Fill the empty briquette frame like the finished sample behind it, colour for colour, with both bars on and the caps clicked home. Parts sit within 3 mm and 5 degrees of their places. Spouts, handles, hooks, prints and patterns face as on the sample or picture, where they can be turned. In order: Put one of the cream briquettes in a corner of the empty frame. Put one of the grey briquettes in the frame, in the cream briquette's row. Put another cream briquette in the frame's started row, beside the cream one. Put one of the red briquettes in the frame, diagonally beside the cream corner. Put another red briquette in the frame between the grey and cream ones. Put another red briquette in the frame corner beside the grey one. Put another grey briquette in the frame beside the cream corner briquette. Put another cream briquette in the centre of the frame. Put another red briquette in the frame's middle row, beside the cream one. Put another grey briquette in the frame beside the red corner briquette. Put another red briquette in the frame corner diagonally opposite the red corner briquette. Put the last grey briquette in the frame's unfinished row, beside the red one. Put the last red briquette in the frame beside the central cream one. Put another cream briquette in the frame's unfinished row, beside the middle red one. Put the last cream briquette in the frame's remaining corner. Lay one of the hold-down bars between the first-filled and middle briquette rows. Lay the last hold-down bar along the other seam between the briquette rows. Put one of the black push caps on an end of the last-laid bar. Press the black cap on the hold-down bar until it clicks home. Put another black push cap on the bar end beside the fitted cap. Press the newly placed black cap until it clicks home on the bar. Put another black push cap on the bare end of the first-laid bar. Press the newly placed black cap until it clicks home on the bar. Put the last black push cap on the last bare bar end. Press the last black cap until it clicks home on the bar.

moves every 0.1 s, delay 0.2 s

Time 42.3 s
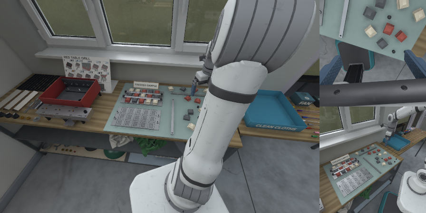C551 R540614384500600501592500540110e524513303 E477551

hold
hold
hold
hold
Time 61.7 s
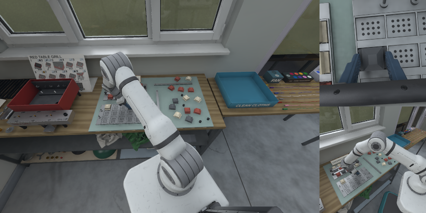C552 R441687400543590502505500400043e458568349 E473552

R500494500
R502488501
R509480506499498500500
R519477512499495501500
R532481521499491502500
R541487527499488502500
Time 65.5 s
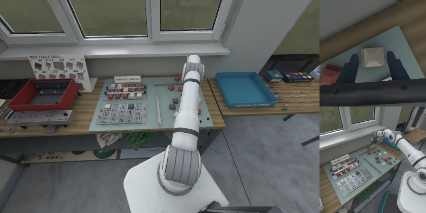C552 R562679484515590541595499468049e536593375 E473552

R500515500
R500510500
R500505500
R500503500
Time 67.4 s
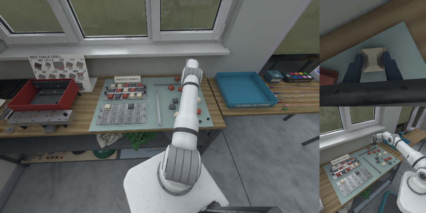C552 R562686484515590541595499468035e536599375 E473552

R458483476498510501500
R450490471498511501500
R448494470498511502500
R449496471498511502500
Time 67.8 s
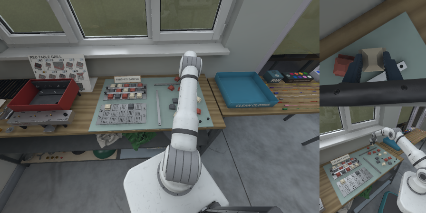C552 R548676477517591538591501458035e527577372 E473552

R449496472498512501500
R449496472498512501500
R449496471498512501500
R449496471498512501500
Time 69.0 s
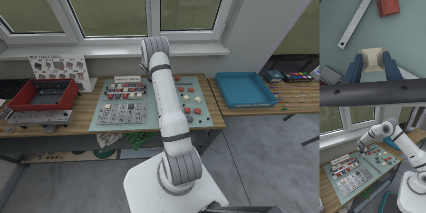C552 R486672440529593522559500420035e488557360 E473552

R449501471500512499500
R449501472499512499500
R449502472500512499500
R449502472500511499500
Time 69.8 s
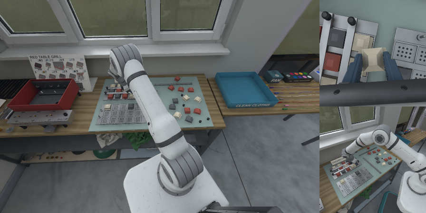C552 R444673416538592510529498404035e463563350 E473552

R450505472501511498500
R455505475500510498500
R462505479500509498500
R473504485501506499500
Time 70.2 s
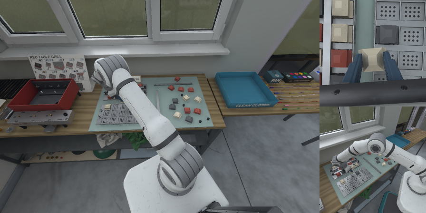C552 R423675404541591505513499401035e451572345 E473552

R483502490501504500500
R493499495
hold
R500500500
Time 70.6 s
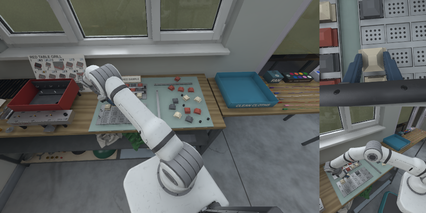C552 R413677399543590502505500400035e447576343 E473552

hold
R500501500
R501504500
R501508500
R500513499
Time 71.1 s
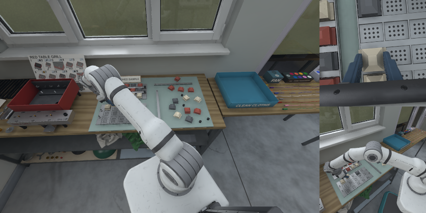C552 R412677398543590502505500400035e446577343 E473552

R500517500
R500517500
R500514500
R500509500
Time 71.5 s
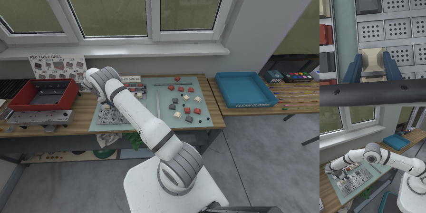C552 R413683398543590502505499400035e445581344 E473552

R500505500
hold
R500500499499500500510
R500500499499500500508
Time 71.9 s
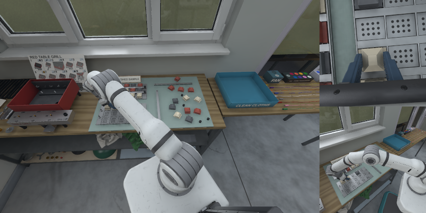C552 R413687398543590502505500400035e445583345 E473552

hold
hold
hold
hold
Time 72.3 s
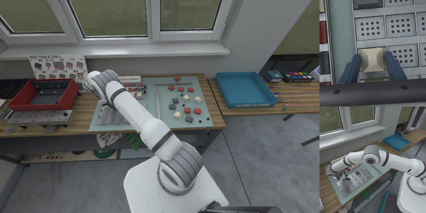C552 R412687398543590501505499400043e445584345 E473552

R500494500
R502488501
R510480506501498500500
R521477513501496500500
R533480523500493501500
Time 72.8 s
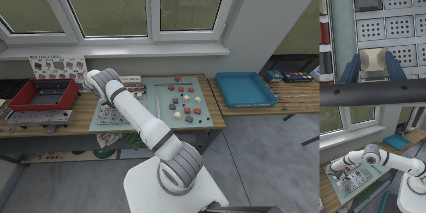C552 R414683399543590502506499400043e446580345 E473552

R543487529500491501500
R548492532500490500500
R549494531501490500510
R548496532501490500500
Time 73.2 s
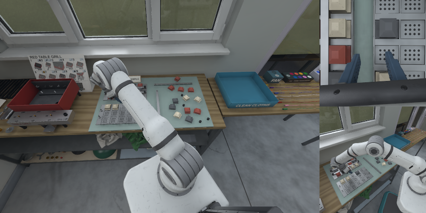C552 R430676410541591507518500402043e455570349 E473552

R548495532501490500500
R549495532501491500500
R549495532501490500500
R549496532501490499500
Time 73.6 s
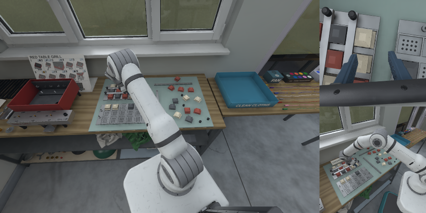C552 R450675424540591514531501405053e467565354 E473552

R548497532501490499500
R548497532501490499500
R549497532501490499500
R549498532501491499500
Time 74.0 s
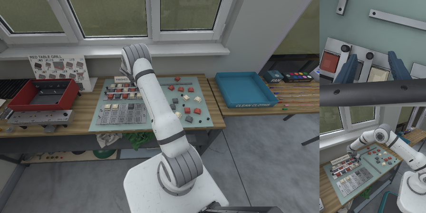C552 R470673437538590521544502410053e478563359 E473552

R549499532501491498500
R548500532501490498500
R548501532502490498500
R549502532502490498500
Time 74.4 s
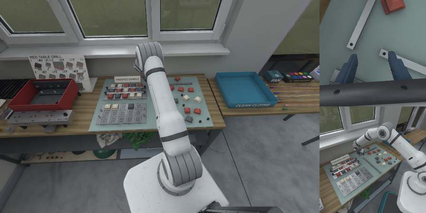C552 R487673449537589526555501416053e487564363 E473552

R549503532502490498500
R548503533501491498500
R548505532501491498500
R548506532502491498500
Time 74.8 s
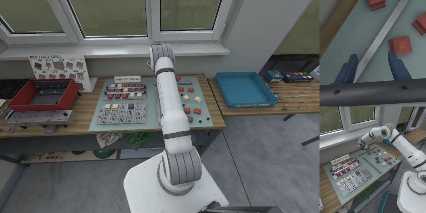C552 R510674464535588533567501426053e502570370 E473552

R548506531502490498500
R543505528502491497500
R536505524502493497500
R525504517501495498500
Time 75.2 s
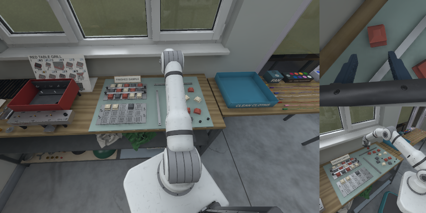C552 R529676477533586539576500436053e513580374 E473552

R516502510
R507500505
R502499501501499500500
R500500500
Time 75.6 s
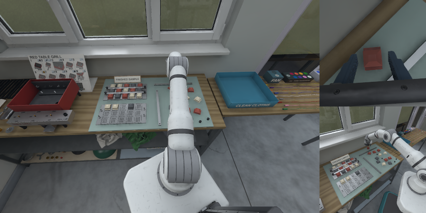C552 R536678482532585542579500439053e517585376 E473552

hold
hold
R499503501
R499507502
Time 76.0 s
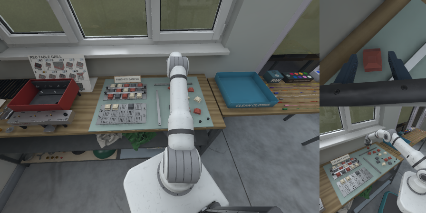C552 R537678483532585542580500440053e517585375 E473552

R499514502
R500519501
R500518500
R500514499
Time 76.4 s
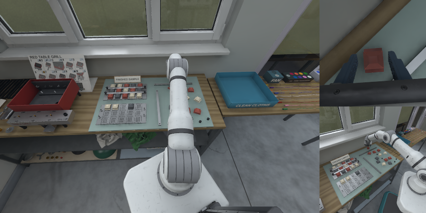C552 R536683483532585542580500440053e517590376 E473552

R500509499
R500506500
hold
hold
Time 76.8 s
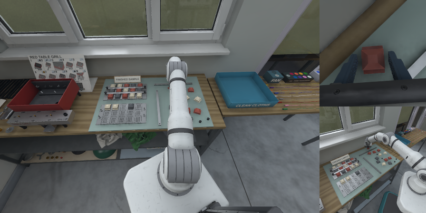C552 R536687483532585542580500440053e517593377 E473552

hold
R500499500500500500478
R500500500
hold
hold
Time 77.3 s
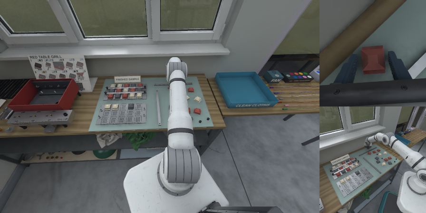C552 R536688483532585542580500440052e517593377 E473552

hold
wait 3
R500494500
R500487499
R495477495500500500490
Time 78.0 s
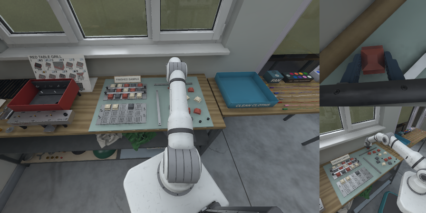C552 R536688483532585542580500440039e517593377 E473552

R488472489499498500500
R474473480499496500500
R462482471499494501500
R455490466499493501500
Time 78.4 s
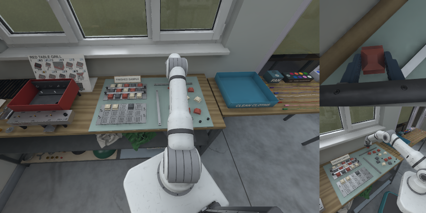C552 R534680481532585542580500441039e516585375 E473552

R454494464499493501500
R454496464499493500500
R454496464499493500500
R454496464498492501500
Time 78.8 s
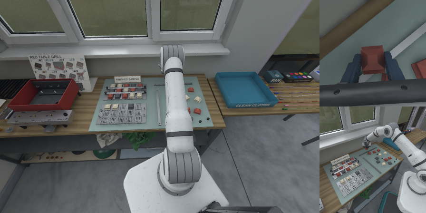C552 R515675466526585545586500449039e506565367 E473552

R454496464499492501500
R455496464499493501500
R454496464499493500500
R455497464499492500500
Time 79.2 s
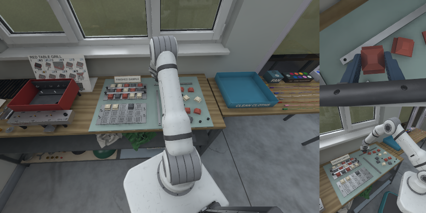C552 R498673453522586546591500458039e499557362 E473552

R455497464500492500500
R454498464500493501500
R454498465500493501500
R454500465500492500500
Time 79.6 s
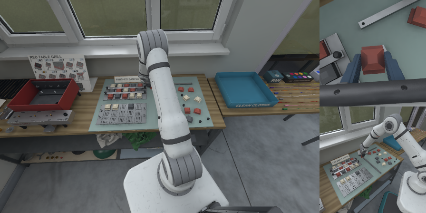C552 R478672437516586548595500469039e487548353 E473552

R455500465500492500500
R454501464500493500500
R454501464500493500500
R454502464500492500500
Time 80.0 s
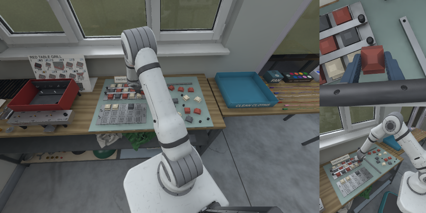C552 R459672422511586550598500479039e477545345 E473552

R455503464501492501500
R455505464501493501500
R455505465501493500500
R455506465500492500500
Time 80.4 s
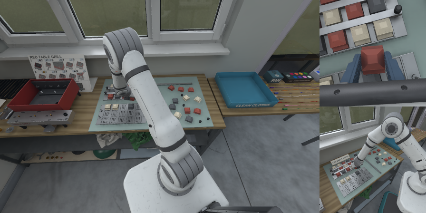C552 R440673407505586551599501490039e467544337 E473552

R456506465501492500500
R460506468501493500500
R466505474501495500500
R476503482500496500500
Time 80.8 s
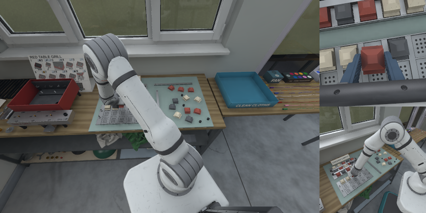C552 R422675392500585553600500500039e456546329 E473552

R485502489
R493501495
hold
hold
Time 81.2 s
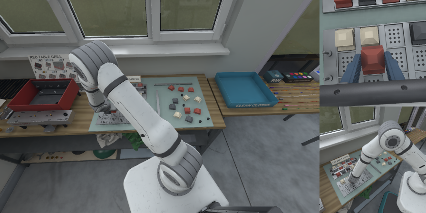C552 R413677385497585553600500505039e452548326 E473552

hold
hold
R500503500
R501508500
R501514499
